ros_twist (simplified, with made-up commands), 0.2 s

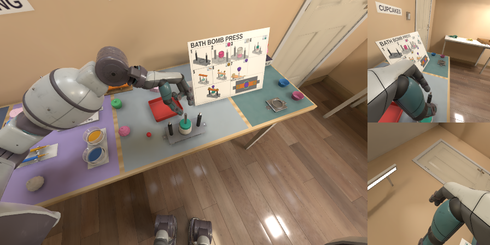R 528 -435 654, 63 78 5, 76 -62 20, 119, tips 21 -14 152, 30 130 154, 6 130 155. L 504 27 193, -35 -51 -79, -82 58 -1, 19, tips 21 -30 153, 23 -86 155, 9 -53 91. Base. Head 4 59. Camera 191 5 591, 52 4 -85, 8 -100 0

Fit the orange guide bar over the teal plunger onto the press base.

right_twist: {linear: {x: 0.000, y: 0.000, z: 0.000}, angular: {x: 0.00, y: 0.00, z: 0.00}}
right_gripper: {position: 0.119}
right_thumb: {thumb_x: 0.000, thumb_y: 0.000, thumb_z: 0.000}
right_index: {index_x: 0.000, index_y: 0.000, index_z: 0.000}
right_middle: {middle_x: 0.000, middle_y: 0.000, middle_z: 0.000}
left_twist: {linear: {x: 0.000, y: 0.002, z: 0.031}, angular: {x: 0.00, y: 0.00, z: 0.00}}
left_gripper: {position: 0.019}
left_thumb: {thumb_x: 0.000, thumb_y: 0.000, thumb_z: 0.000}
left_index: {index_x: 0.000, index_y: 0.000, index_z: 0.000}
left_middle: {middle_x: 0.000, middle_y: 0.000, middle_z: 0.000}
cmd_vel: {linear: {x: 0.000, y: 0.000}, angular: {z: 0.00}}
head: {pan: 0.00, tilt: 0.00}
